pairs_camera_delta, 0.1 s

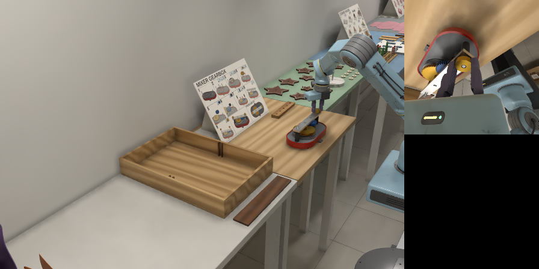R 532 -118 1828, 4 89 45, 94 -19 28, 27. Base. Camera 1702, -4 -89 -46

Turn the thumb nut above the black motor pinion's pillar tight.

position x=+0 y=+0 z=-1 rotation rx=+0.0 ry=+1.0 rz=+0.5 grip=+11 | base forward=+0 left=+0 turn_left=+0.0
